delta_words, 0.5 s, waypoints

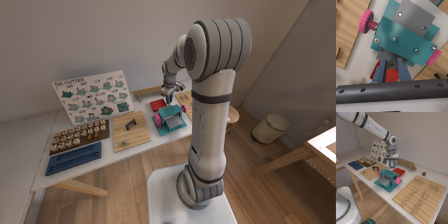R 9 500 537, 0 100 0, -55 0 -84, 23. Base. Camera 657, 0 75 66, 100 0 0

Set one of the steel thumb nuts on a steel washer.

R right 55 down 7 away 2 ccw 15 close 23
